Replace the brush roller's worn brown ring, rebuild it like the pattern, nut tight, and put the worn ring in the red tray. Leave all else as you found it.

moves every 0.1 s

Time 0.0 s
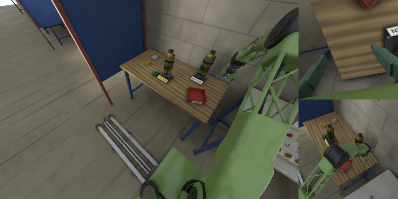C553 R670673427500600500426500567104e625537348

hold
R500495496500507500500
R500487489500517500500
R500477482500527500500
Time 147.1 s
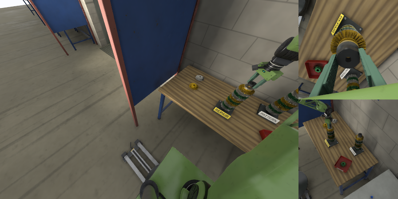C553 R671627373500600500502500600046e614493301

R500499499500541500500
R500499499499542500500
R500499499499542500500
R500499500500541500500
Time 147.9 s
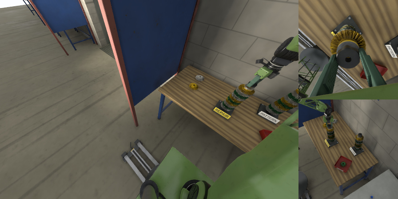C553 R671627373500600500596500529046e614493301

R500499499500541501500
R500499499500541500500
R500499500500542500500
R500499499500534501500
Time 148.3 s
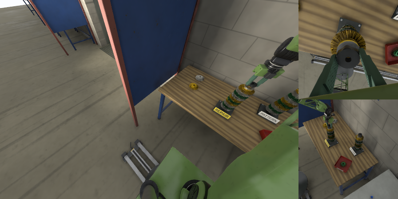C553 R671627373500600500595500468046e614493301

R500499499500517500500
hold
hold
R500499499500483500510
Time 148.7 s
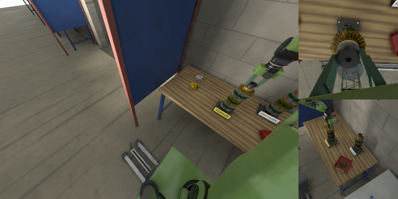C553 R671627373500600500589500454046e614493301

R500499499500465500509
R500499500500458501500
R500500501500458501500
R500501500500459500500
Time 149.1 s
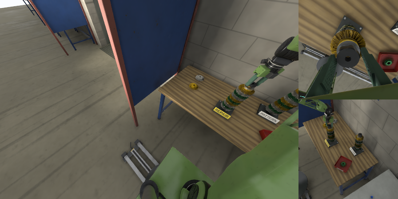C553 R671627373500600500600500509055e614493301

R500500500500459500500
R500500500500459500500
R500500500500459500500
R500500500500459500500
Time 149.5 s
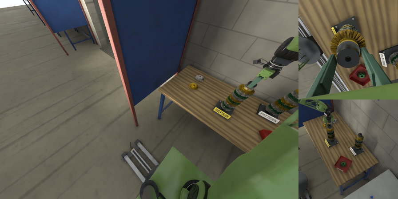C553 R671627373500600500576500565055e614493301

R500500500500458500500
R500500500500458500500
R500500500500459500500
R500500500500459500500
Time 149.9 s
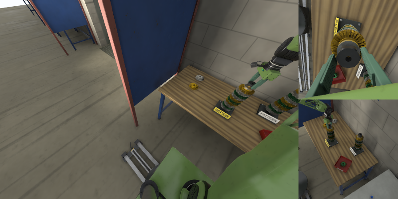C553 R671627373500600500523500597055e614493301

R500500500500459500500
R500499500500459500500
R500500500500459500500
R500501500500459500500
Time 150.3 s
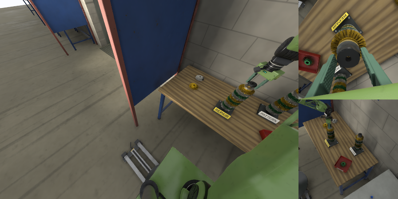C553 R671627373500600500462500593055e614493301

R500500500500458500500
R500500500500458500500
R500500500500459500500
R500500500500459500500
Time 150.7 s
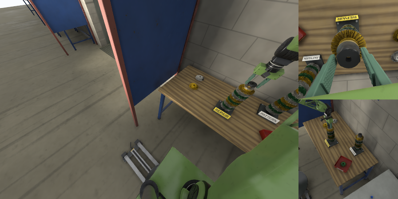C553 R671627373500600500415500553055e614493301

R500500500500459500500
R500500500500459500500
R500500500500459500500
R500500500500459500500
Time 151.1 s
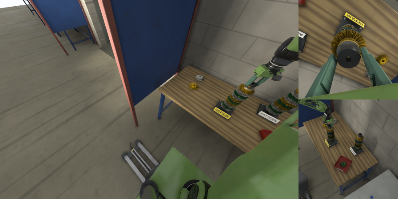C553 R671627373500600500400500494055e614493301

R500500500500459500500
R500500500500458500500
R500500500500458500500
R500500500500459500500
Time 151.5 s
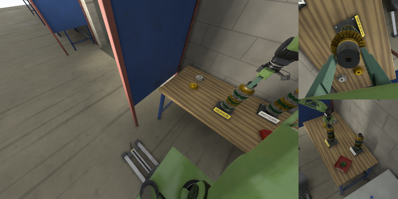C553 R671627373500600500423500436055e614493301

R500500500500459500500
R500500500500459500500
R500500500500459500500
R500500500500459500500
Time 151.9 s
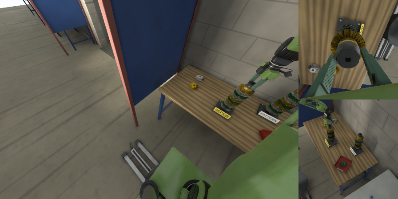C553 R671627373500600500474500403055e614493301

R500500500500458500500
R500499500500458500500
R500500500500459500500
R500500500500459500500
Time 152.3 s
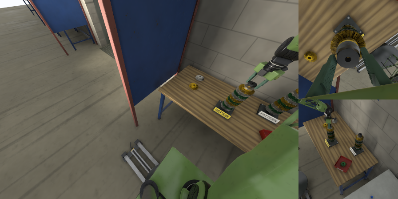C553 R671627373500600500536500407055e614493301

R500500500500464500500
R500500500501480500500
R500500500501494500479
R500500500500499500500
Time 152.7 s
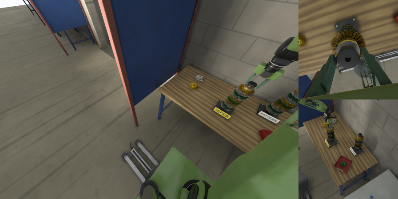C553 R671627373500600500565500424055e614493301

hold
hold
hold
hold
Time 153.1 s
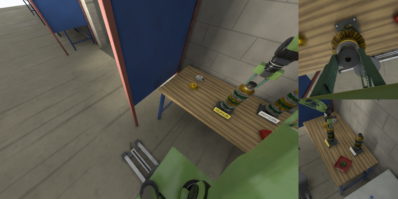C553 R671627373500600500565500424045e614493301

R500500499500506500500
R500500499500521500500
R500500499500535500500
R500500500500541500500
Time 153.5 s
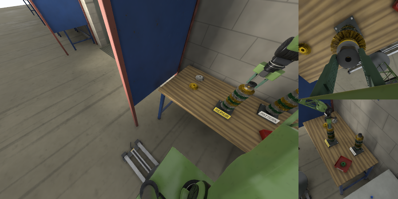C553 R671627373500600500541500409045e614493301

R500500500500542500500
R500500499500542500500
R500500499500541500500
R500500499500541500500
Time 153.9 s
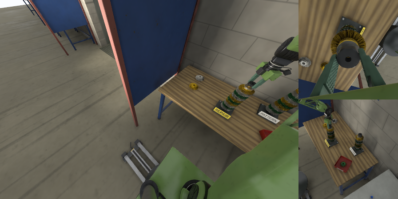C553 R671627373500600500480500402045e614493301

R500500500500542500500
R500500500500542500500
R500500500500541500500
R500500499500541500500
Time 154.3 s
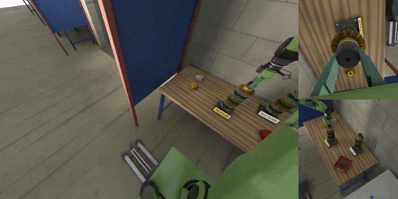C553 R671627373500600500427500432045e614493301

R500500499500541500500
R500500500500541500500
R500500500500542500500
R500500500500542500500
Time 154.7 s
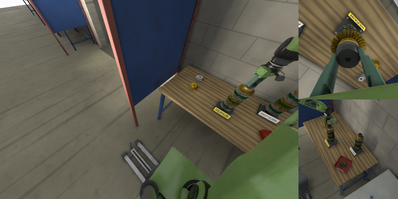C553 R671627373500600500401500488045e614493301

R500500500500541500500
R500500500500541500500
R500500500500541500500
R500500500500542500500
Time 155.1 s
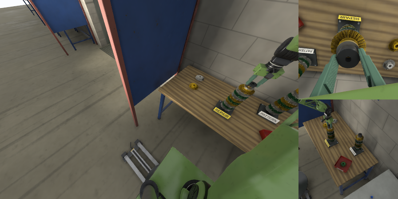C553 R671627373500600500412500548045e614493301

R500500500500542500500
R500500500500541500500
R500500500500541500500
R500500500500541500500
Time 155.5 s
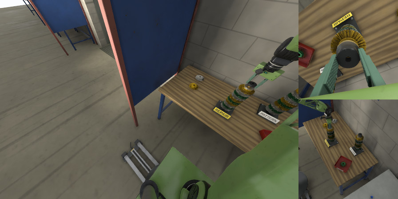C553 R671627373500600500457500590045e614493301

R500500500500542500500
R500500500500542500500
R500500500500541500500
R500500500500541500500
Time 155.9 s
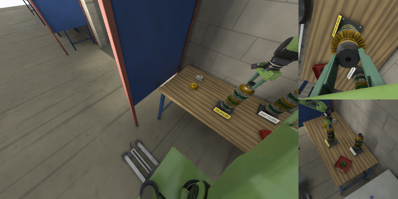C553 R671627373500600500518500598045e614493301

R500500500500541500500
R500500499500542500500
R500500499500542500500
R500500500500541500500
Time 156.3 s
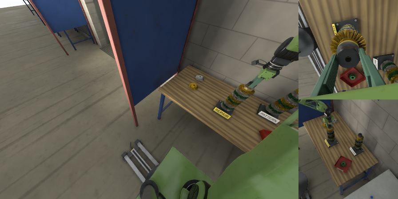C553 R671627373500600500572500569045e614493301

R500500500500541500500
R500500500500541500500
R500500499500542500500
R500500499500542500500
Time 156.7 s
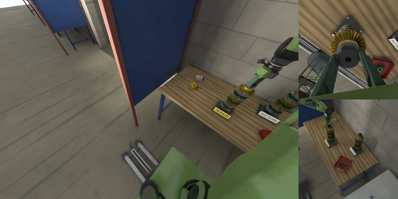C553 R671627373500600500599500514045e614493301

R500500499500541500500
R500500499500541500500
R500500499500534500500
R500500499500517500500
